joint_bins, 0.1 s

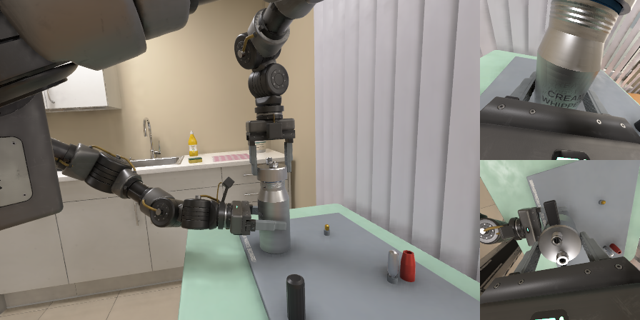R joints 117 32 -120 100 -71 20 -66, 541 -273 221, 0 0 -100, 66 -75 0, 76. L joints 58 -9 -110 68 27 -21 -113, 545 -282 91, 55 -83 -12, -84 -55 0, 79. Torso joints 778. Base. Camera 12 -521 339, 83 53 -16, 53 -84 -6

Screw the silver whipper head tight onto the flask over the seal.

127 128 128 128 129 127 128 152 128 128 128 128 128 128 128 161 128 128 128 128
